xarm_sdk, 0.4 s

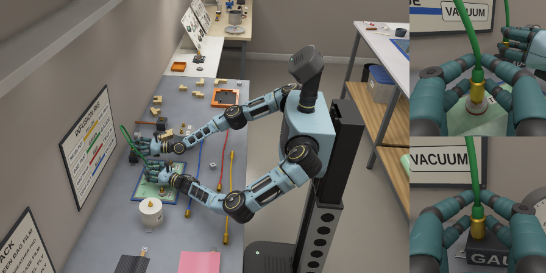R 793 -90 990, 100 10 1, 10 -100 -1, 2, tips 19 -10 131, 19 8 132, -19 15 131, -19 -15 131. L 690 38 974, 91 -41 2, -41 -91 2, 2, tips 18 10 131, 19 -9 132, -19 -15 130, -19 15 131. Base. Camera 292 1193 1986, 10 -81 -57, -99 -12 0
right.set_servo_cartesian([792.8, -90.0, 990.2, -35.7, -89.1, -138.7])
right.set_gripper_position(18)
right.move_thumb(18.6, -10.1, 131.4)
right.move_index(18.6, 8.4, 131.6)
right.move_middle(-18.6, 15.2, 130.5)
right.move_ring(-18.6, -15.0, 130.6)
left.set_servo_cartesian([690.0, 37.9, 974.4, 47.9, -88.7, 107.9])
left.set_gripper_position(16)
left.move_thumb(18.4, 9.6, 131.5)
left.move_index(18.6, -8.7, 131.6)
left.move_middle(-18.6, -15.5, 130.5)
left.move_ring(-18.6, 14.8, 130.8)
base.move(0.0, 0.0, 0.0)

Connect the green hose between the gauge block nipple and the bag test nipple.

right.set_servo_cartesian([795.1, -90.4, 992.4, -94.3, -89.4, -79.8])
right.set_gripper_position(0)
right.move_thumb(18.6, 30.6, 97.1)
right.move_index(18.6, -41.9, 72.6)
right.move_middle(-18.6, -35.6, 79.6)
right.move_ring(-18.6, 35.9, 79.2)
left.set_servo_cartesian([690.7, 37.7, 975.7, 85.1, -88.9, 70.4])
left.set_gripper_position(0)
left.move_thumb(18.5, -31.2, 97.0)
left.move_index(18.6, 41.3, 73.2)
left.move_middle(-18.6, 34.7, 80.7)
left.move_ring(-18.6, -36.3, 78.9)
